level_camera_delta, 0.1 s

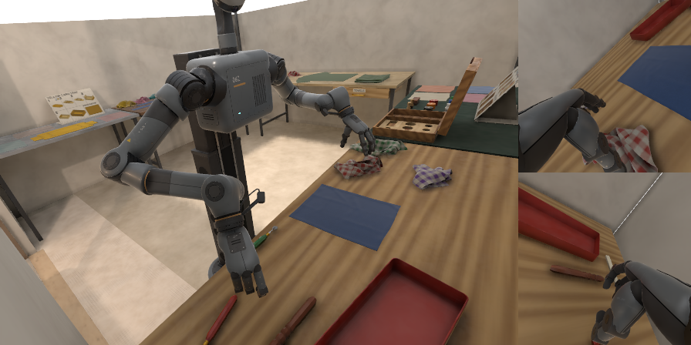R -70 492 394, 1 100 1, 29 1 -96, 25, tips 17 17 108, 26 73 109, 6 44 75, -13 40 67. L 346 455 982, -1 100 -1, -62 0 79, 96, tips 17 13 122, 29 -106 123, 6 -107 125, -18 -107 121. Base. Camera 1379, -5 47 88, 99 11 0

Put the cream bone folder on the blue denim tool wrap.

R506505467499517500494t501506499i500496498m500500498r500500498 L500500500 B500500500
